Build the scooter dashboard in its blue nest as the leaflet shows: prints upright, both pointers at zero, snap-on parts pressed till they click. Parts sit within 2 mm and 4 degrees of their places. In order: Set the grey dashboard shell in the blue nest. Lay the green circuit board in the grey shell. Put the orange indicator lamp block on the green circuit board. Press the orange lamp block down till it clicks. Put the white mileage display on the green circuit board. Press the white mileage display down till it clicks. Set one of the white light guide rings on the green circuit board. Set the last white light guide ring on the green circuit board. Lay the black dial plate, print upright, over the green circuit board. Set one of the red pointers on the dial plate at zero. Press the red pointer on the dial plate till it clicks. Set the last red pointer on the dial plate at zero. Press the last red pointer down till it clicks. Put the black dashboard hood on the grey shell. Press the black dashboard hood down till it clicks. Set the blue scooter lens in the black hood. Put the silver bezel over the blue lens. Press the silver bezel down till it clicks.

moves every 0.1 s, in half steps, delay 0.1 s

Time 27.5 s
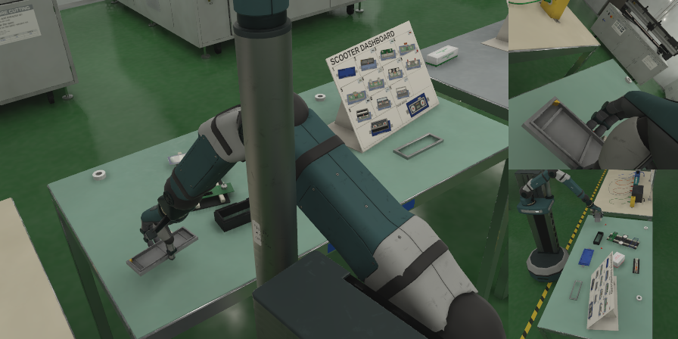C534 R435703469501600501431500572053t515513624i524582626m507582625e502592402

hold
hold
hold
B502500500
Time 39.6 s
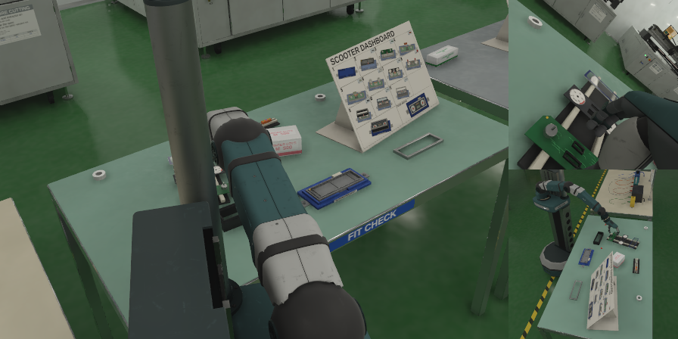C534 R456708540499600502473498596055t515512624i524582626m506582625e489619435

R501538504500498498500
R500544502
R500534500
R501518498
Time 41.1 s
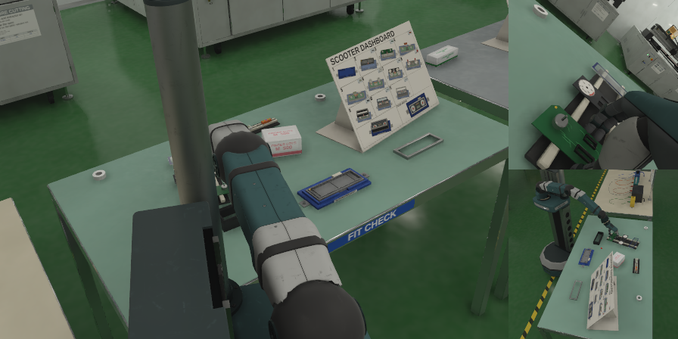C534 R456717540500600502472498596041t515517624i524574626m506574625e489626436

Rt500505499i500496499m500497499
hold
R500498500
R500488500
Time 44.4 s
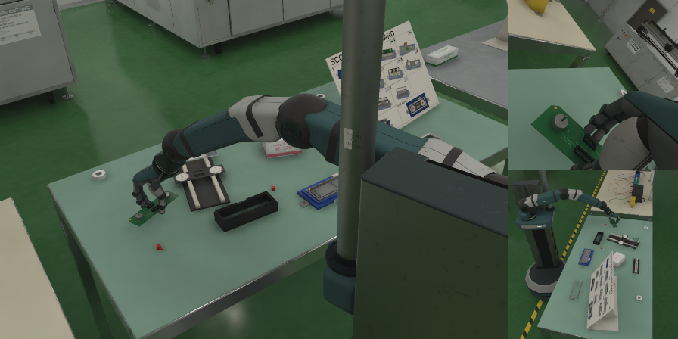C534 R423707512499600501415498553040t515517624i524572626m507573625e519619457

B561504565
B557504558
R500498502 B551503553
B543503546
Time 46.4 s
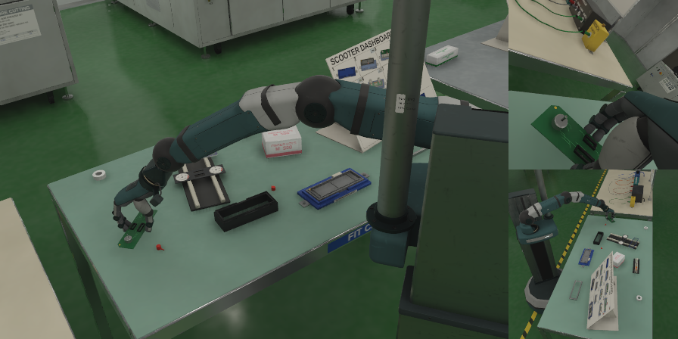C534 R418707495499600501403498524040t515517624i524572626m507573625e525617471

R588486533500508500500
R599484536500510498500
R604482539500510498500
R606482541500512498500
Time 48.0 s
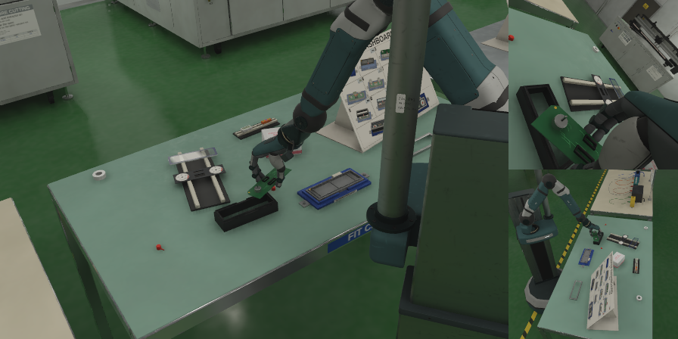C534 R501699526499600502420498560040t515517624i524572626m507573625e563571483

R609510544502522500500
R609510544502524500500
R609512544500526498500
R600514542500524498500
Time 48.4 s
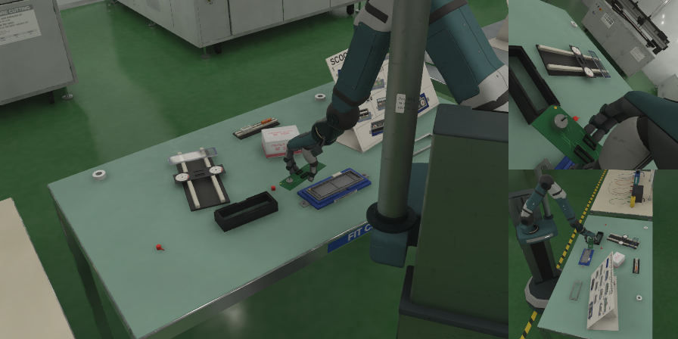C534 R523701534500600502431498572040t515517624i524572626m507573625e571569488

R589518537500522498500
R570528529501516498500
R552536521501512498500
R528540514
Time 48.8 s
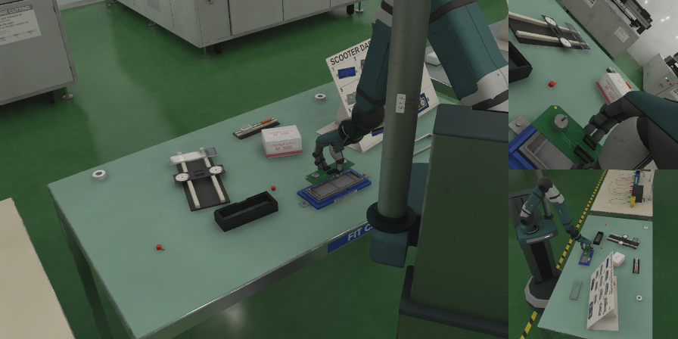C534 R542706541501600502443499582040t515517624i524572626m507573625e576571495

R512534507
R505520503
R502506500
hold
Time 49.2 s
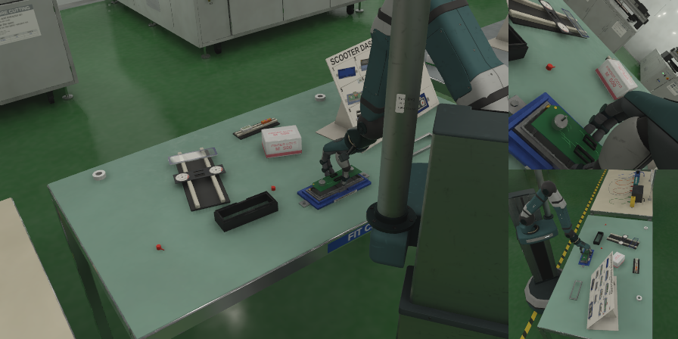C534 R544712543501600502445499583040t515517624i524572626m507573625e575575499

R500500500
hold
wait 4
R498504500499502502500
R496510499
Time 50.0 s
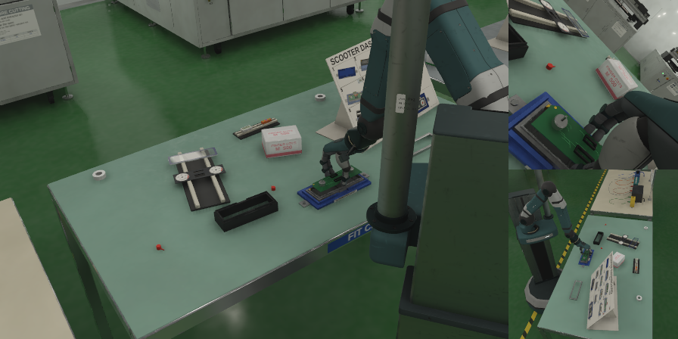C534 R544712543501600502445499584040t515517624i524572626m507573625e575575499

R496512499
R498510499
R500506500
hold
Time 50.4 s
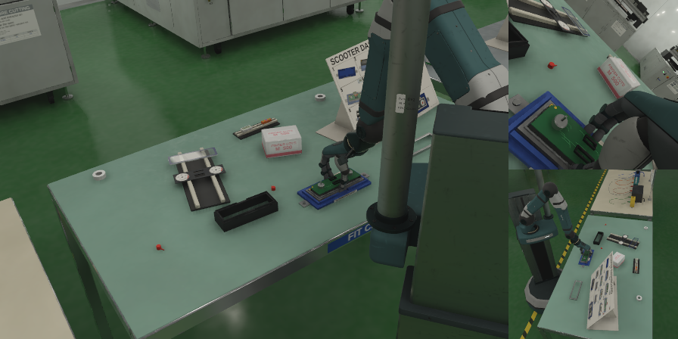C534 R543714542500600502446499584040t515517624i524572626m507573625e574576501

hold
hold
R500502498
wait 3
Rt500502500i500499500m500499500
Rt500499500i500499500m500499500
Rt500498500i500502500m500502500
Rt500496500i500504500m500505500
Rt500496500i500505500
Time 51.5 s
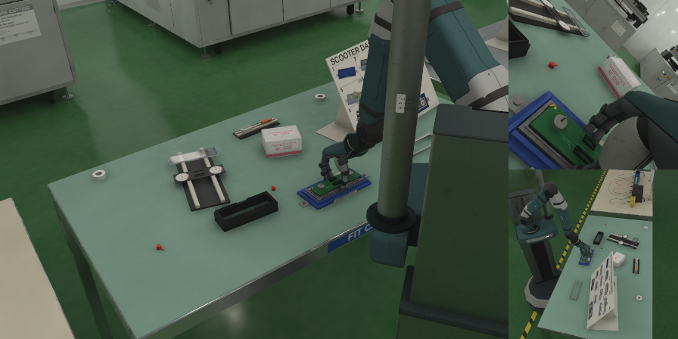C534 R543715542500600502446499584044t515515624i524574626m507575626e574577501

hold
Rt500501500i500504500m500503500
hold
R500492500
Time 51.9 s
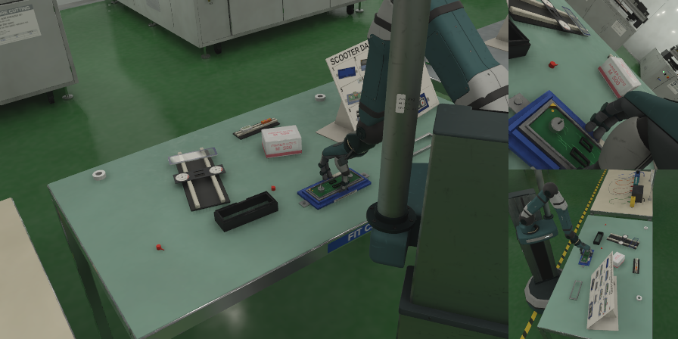C534 R543715542500600502446499584051t515513624i524579626m507579626e573577501

R500478500
R500462500
R502450500
R501450498i500499500
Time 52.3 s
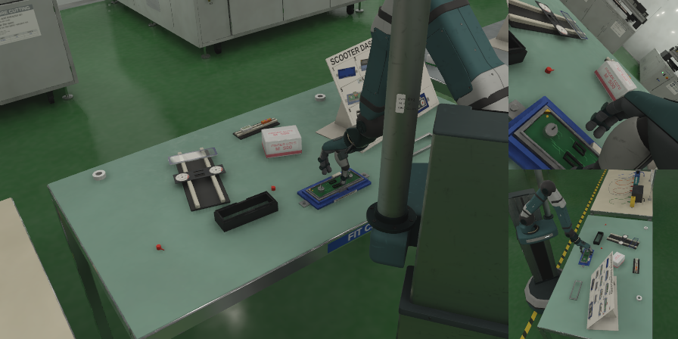C534 R543709542500600502446499584051t515514624i524580626m507580626e575574498

R500458500
R498472500
R500488500
hold
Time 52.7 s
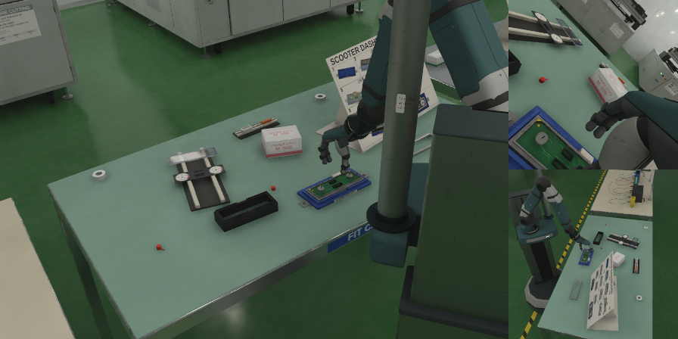C534 R543702542500600502446499584050t515514624i524579626m507580626e579567492

hold
B501500501
B506500509
B515500523
B525501537
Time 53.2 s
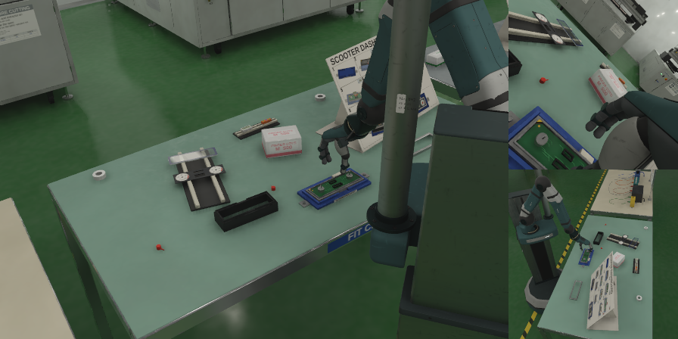C534 R541702542500600502443499582050t515514624i524579626m507580626e578567493

R499500502 B534501546
B540501554
B543501560
B544501563
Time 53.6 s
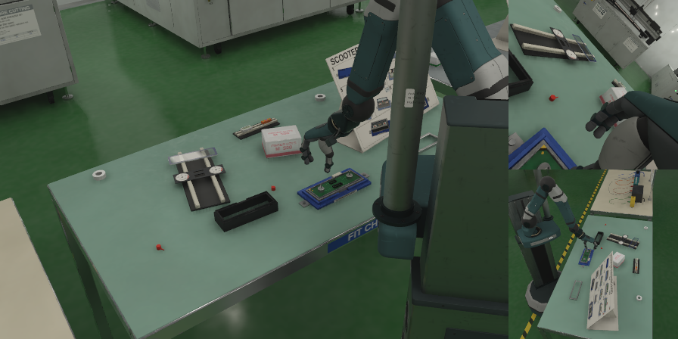C534 R528701545500600502431499572050t515514624i524579626m507580626e573567503

R500500498 B541501561
B535501554
B527500541
B517499525
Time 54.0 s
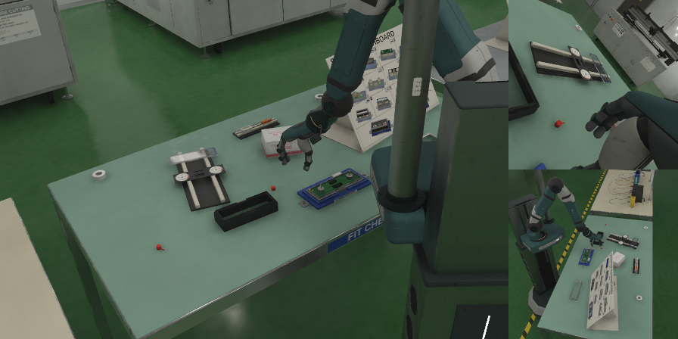C534 R515702546500600501419499559050t515514624i524579626m507580626e566567513

R502500501 B507499510
hold
hold
hold
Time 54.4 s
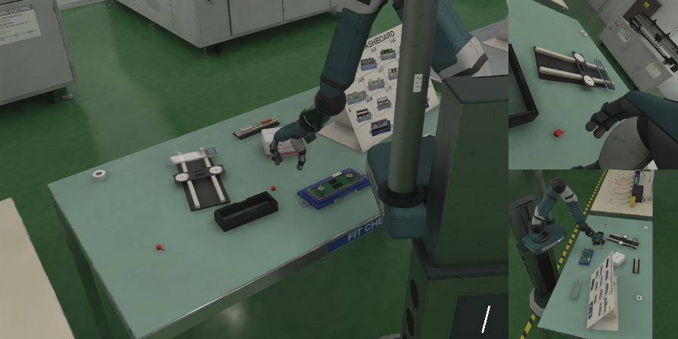C534 R513702547500600502418499557050t515514624i524579626m507580626e565567514

hold
hold
hold
hold
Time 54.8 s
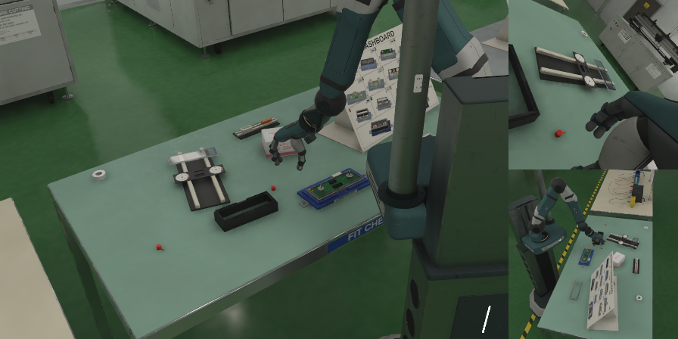C534 R513702547500600502418499557050t515514624i524579626m507580626e565567514

hold
R499496521500504500500t500507500i500492500m500492500 B500500500
R496492544500508500500t500512500i500487500m500487500
R491488568500512500500t500512500i500488500m500487500
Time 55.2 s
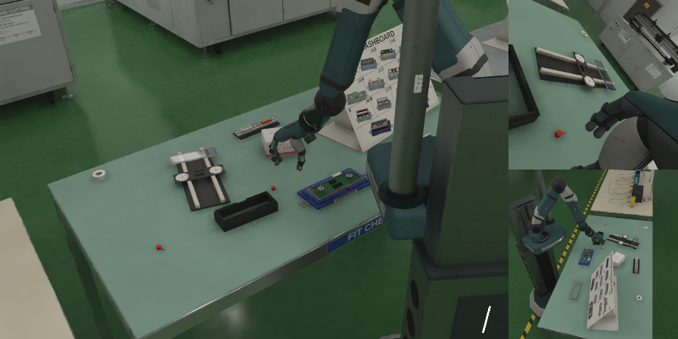C534 R512701548500600502418499557048t515515624i524578626m507578626e565568514

R489484585500514500500t500509500i500493499m500494499
R490480597500516502500t500503500m500497499
R490480605502516501500t500499500i500498500m500498500
R491480609502516501500t500501499i500498500m500497500
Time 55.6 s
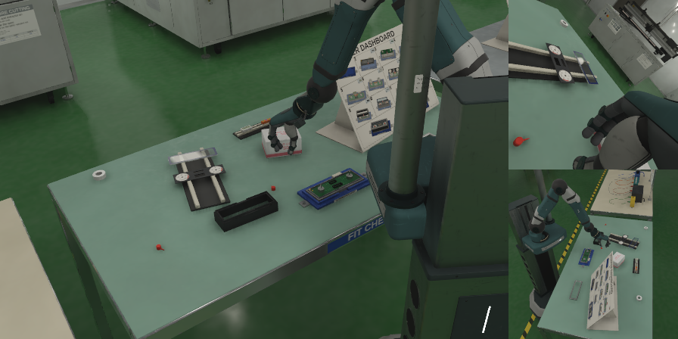C534 R510698564500600501424499565024t515527624i524565625m507567625e567569519

R491482609500514500500t500502500i500499500m500499500
R491486609500514500500t500502500i500501500
R491492609502512501500i500501500m500501500
R491498609502512501500
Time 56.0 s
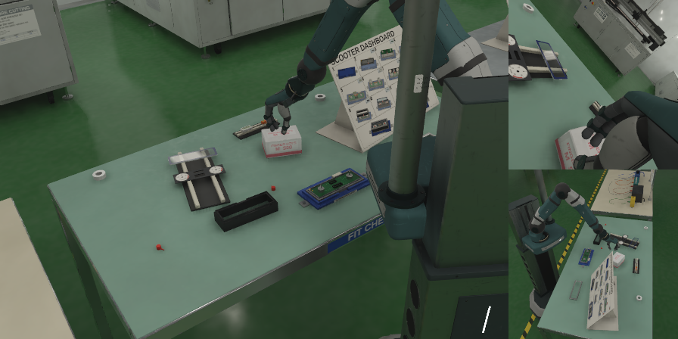C534 R507695589500600501432499574021t515528624i524565625m507565625e567575529

R491502609502512501500
R489508609502510501500
R488512608502510501500
R490514607502510501500
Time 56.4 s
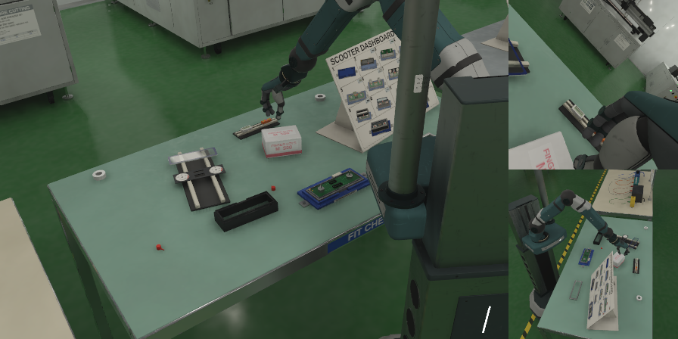C534 R504696612499600502438498579022t515528624i524565625m507565625e565586540

R491514603502508501500
R491518594502508501500
R491522582502506501500
R494530561502504501500
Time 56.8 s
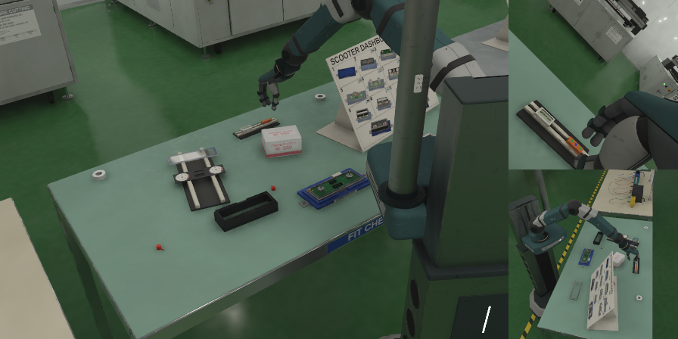C534 R502699632499600503443497582022t515528624i524565625m507565625e563600549

R497536540
R499538521502502501500
R500534508
R500520502
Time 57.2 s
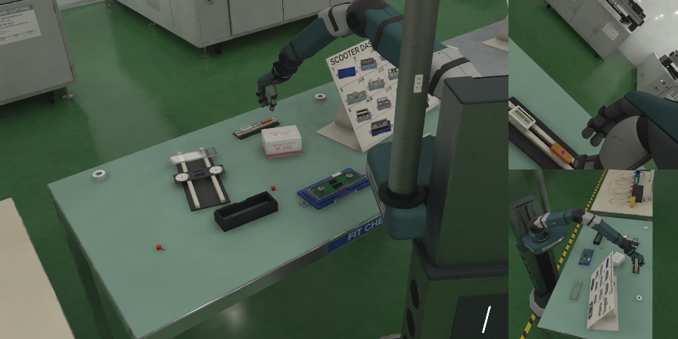C534 R501706640499600503445497583022t515528624i524565625m507565625e562609553

hold
hold
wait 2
R500498498
hold
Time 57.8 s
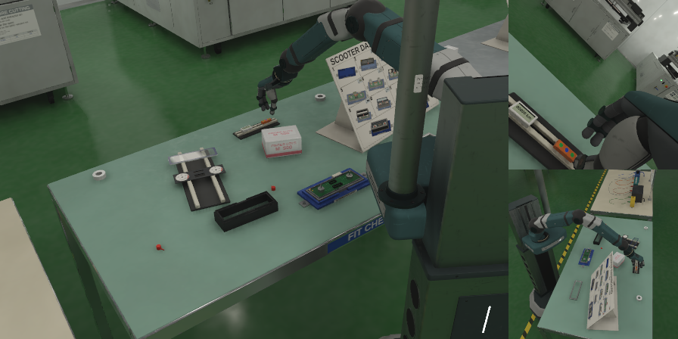C534 R501708640498600504445496583022t515528624i524565625m507565625e562609553

hold
hold
R493512496498500500500
R486524491
R486532491
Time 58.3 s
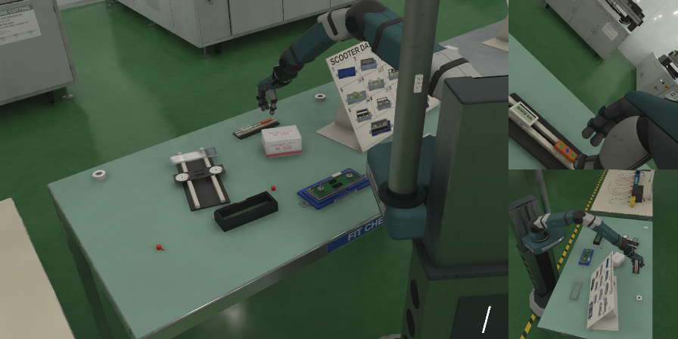C534 R500709639498600503445496583022t515528624i524565625m507565625e561611553

R490532494
R495526497500500500500
R500522498
R500512500
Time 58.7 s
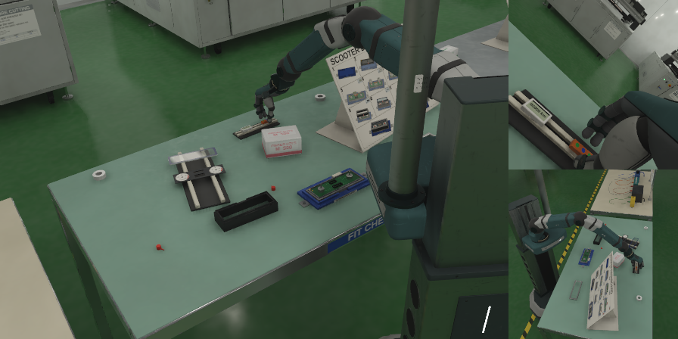C534 R499715638498600502445497583022t515528624i524565625m507565625e560615554

R500504500
hold
hold
Rt500505500i500495500m500495500
hold
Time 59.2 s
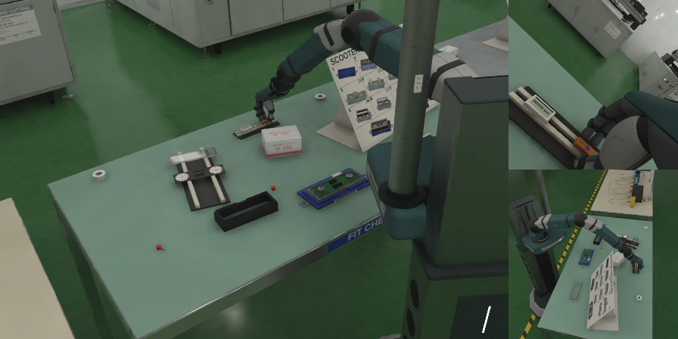C534 R498716638498600502445497583022t515528624i524565625m507565625e560615554

Rt500505500i500495500m500495500
Rt500504500i500495500m500495500
Rt500504500i500495500m500495500
Rt500504500
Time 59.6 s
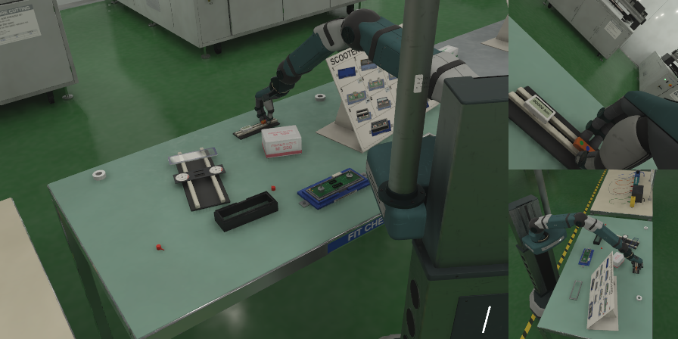C534 R499716638498600502445497583010t515534624i524559626m507559625e560615554

Rt500503499i500499499m500499499
Rt500506498i499498499m499498498
hold
Rt500508498i499496499m500495499
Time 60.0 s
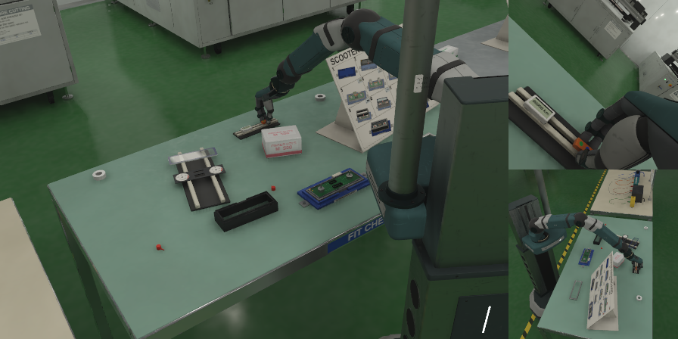C534 R499716638498600502445497583008t515535624i524558625m506558625e560615554

R500494500t501507498i499495499
R500484500
R500470500
R502458500
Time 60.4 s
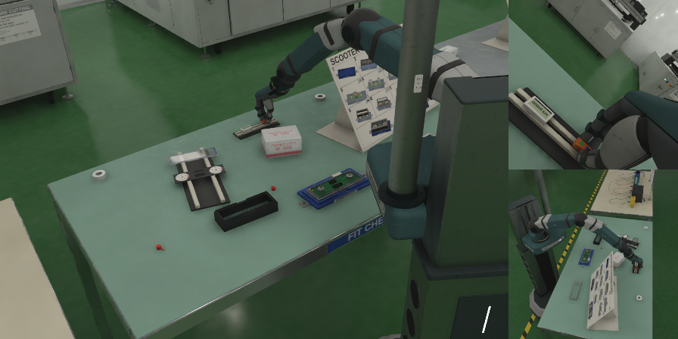C534 R498714638498600502445497583007t515535624i524557626m507557626e560613553

R502452500
R500452500
R500458500
R500466500
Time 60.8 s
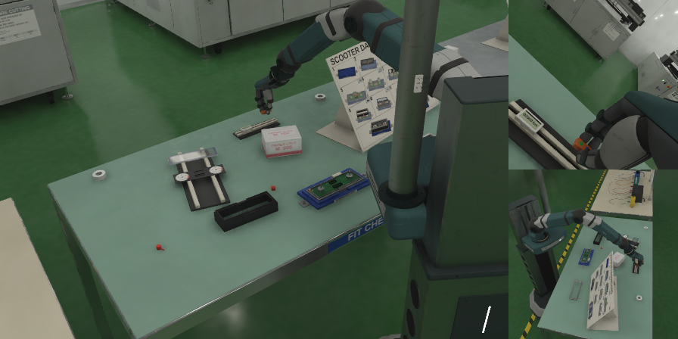C534 R499705638498600503445497583007t515535624i524557626m507557626e561607552

R500478500
R500490500
hold
hold
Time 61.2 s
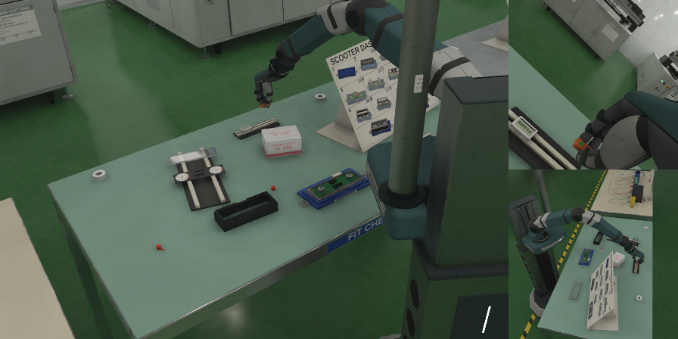C534 R499701638498600502445497583007t515535624i524557626m507557626e561605551

B496500503
B486500513
B471499528
R496496493 B457498542
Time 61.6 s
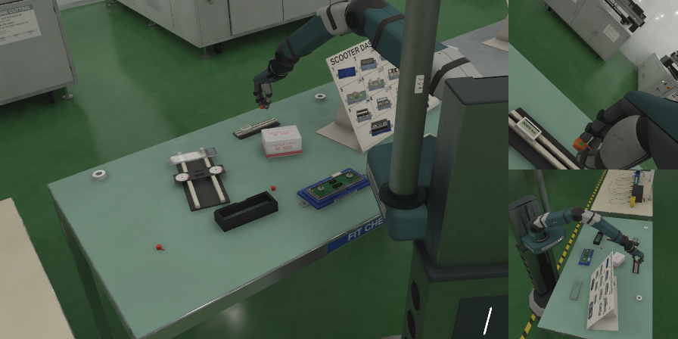C534 R495702632498600502443497582007t515535624i524557626m507557626e559605544

B447498550
B441497554
B440497557
R500498498 B443497554
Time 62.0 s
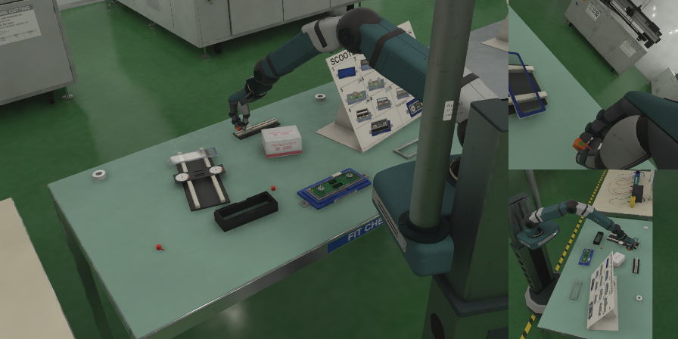C534 R474701591497600502431497573007t515535624i524557626m507557626e550605512

B452498544
R503500503500500500500 B464499533
B479499519
hold
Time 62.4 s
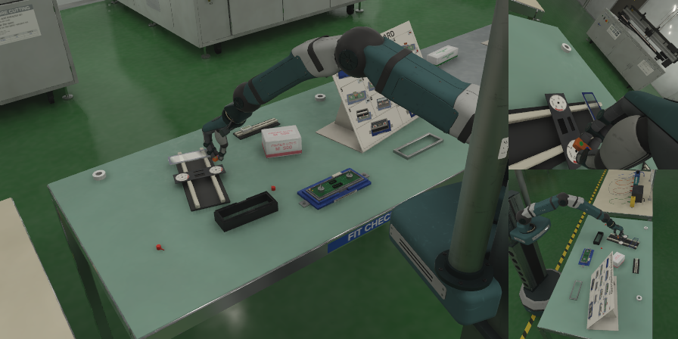C534 R463701556497600502423497564007t515535624i524557626m507557626e548605490

R499502504
hold
hold
hold
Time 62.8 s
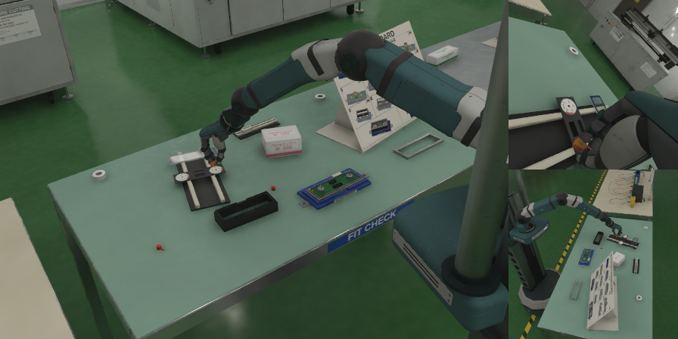C534 R462701555497600502423497564007t515535624i524557626m507557626e548605490

hold
hold
hold
R520500497500502500500
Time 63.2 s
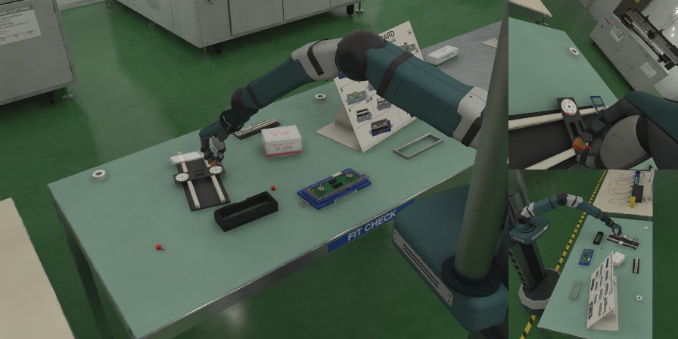C534 R462701555497600502423497563007t515535624i524557626m507557626e548605490

R544500494500504500500
R568498492500506500500
R582500489500506500500
R596502488500508498500
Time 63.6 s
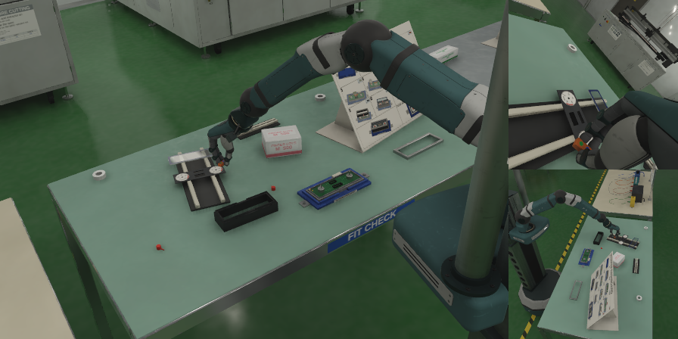C534 R472701554497600502425496566007t515535624i524557626m507557626e553596490

R602500488500508498500
R606500489500510498500
R606500487500512500500
R606502489500512498500
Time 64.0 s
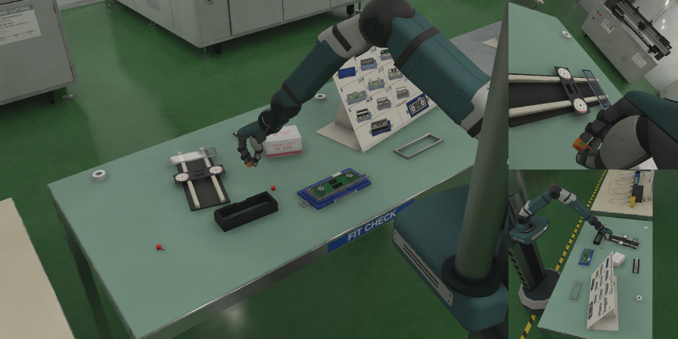C534 R493701551497600503429496571007t515535624i524557626m507557626e562585489

R606500489500512498500m499496497
R606500489500512498500
R606500489500514498500
R606502489500514498500
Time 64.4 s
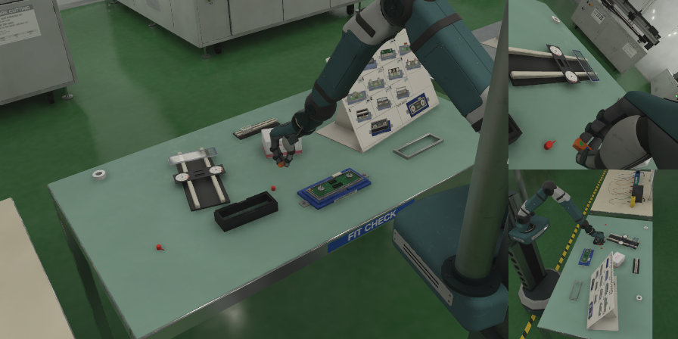C534 R512701549498600503435496576007t515535624i523557626m506557625e569579488

R602504490500514498500
R594508490500514498500
R581512493500514500500
R561522496500510500500
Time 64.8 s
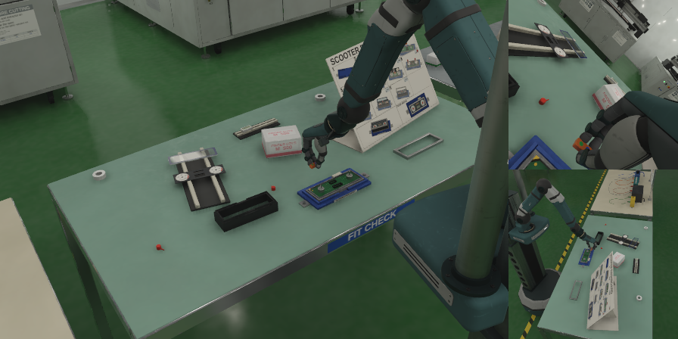C534 R535702546498600503444496583007t515535624i523557626m506557625e578573488

R543534498500506498500
R522538499
R509532502
R502518501
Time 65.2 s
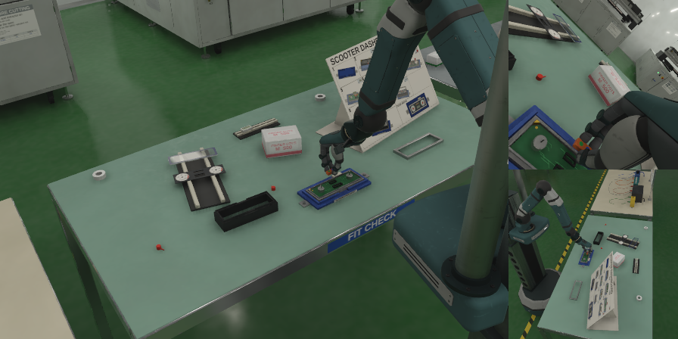C534 R542709545499600503447497585007t515535624i523557626m506557625e578576492

Rt500507498m500497499
hold
hold
R499506496498500499500
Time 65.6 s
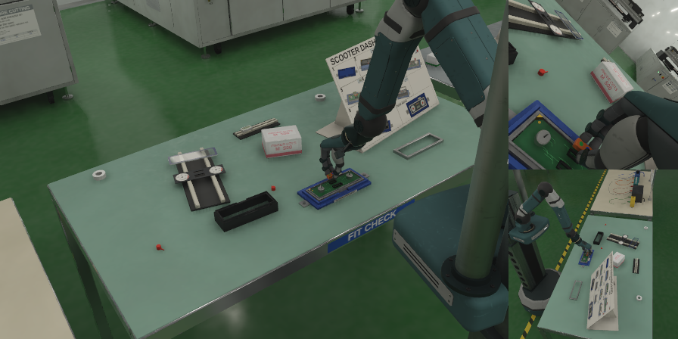C534 R542710545499600504447497585007t515535624i523557626m506557625e578577492

R499512494498498499500
R499516494
R500516498
hold
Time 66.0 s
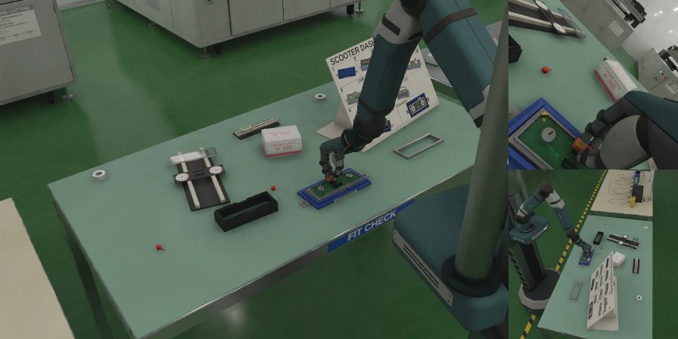C534 R542713544500600502447498585007t515535624i523557626m506557625e577579494

hold
hold
Rt500504499i500498499m500498499
Rt500499500i500499500m500499500
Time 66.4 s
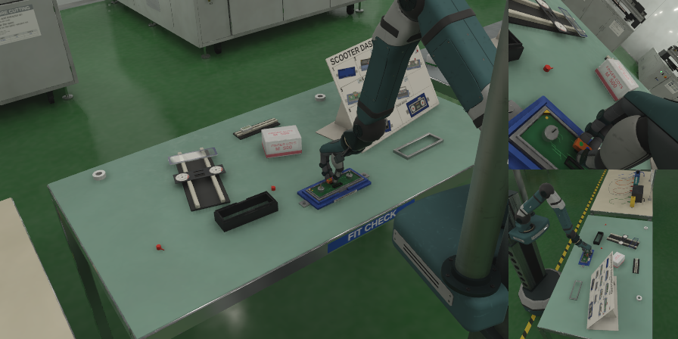C534 R542713544500600503447498585007t515535624i523557626m507557625e577579494

Rt500498500i500502500m500502500
Rt500496500i500505500m500505500
hold
Rt500497500
